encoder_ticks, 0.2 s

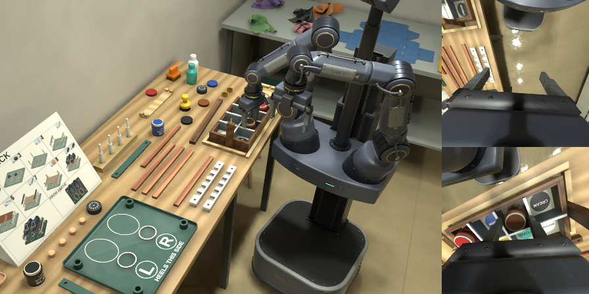R joints 93 -33 30 144 10 48 27, 146 -342 74, 0 0 -100, 99 -13 0, 57. L joints -46 33 10 64 -17 100 54, 371 -72 321, 0 0 -100, 0 100 0, 110. Torso joints 448. Base. Camera 1496 424 1175, -65 -43 -63, -59 81 5
3111,1668,2388,3686,2163,2591,2351,57,1530,2420,2156,2776,1856,3186,2660,110,448,0,0,2048

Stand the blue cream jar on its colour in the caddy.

3116,1649,2386,3635,2167,2659,2344,64,1529,2421,2156,2773,1855,3188,2660,110,447,0,0,2048
